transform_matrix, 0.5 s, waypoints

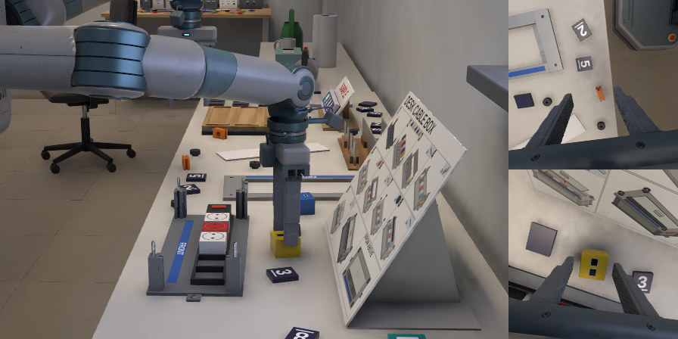R 710 -113 41, 0 0 -100, 32 -95 0, 67. L 445 338 177, 0 0 -100, -99 -11 0, 70. Base. Camera 819 -1407 533, -12 95 -28, 99 13 0
right matrix: 0.947 0.321 -0.003 0.710 0.321 -0.947 -0.002 -0.113 -0.003 0.001 -1.000 0.041; gripper: 0.067
left matrix: 0.108 -0.994 -0.001 0.445 -0.994 -0.108 -0.002 0.338 0.002 0.001 -1.000 0.177; gripper: 0.070
base: 0.000 0.000 0.000

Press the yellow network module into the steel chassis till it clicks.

right matrix: 0.947 0.321 -0.001 0.710 0.321 -0.947 -0.001 -0.112 -0.002 0.000 -1.000 0.027
left matrix: 0.108 -0.994 -0.001 0.444 -0.994 -0.108 -0.001 0.338 0.001 0.001 -1.000 0.177
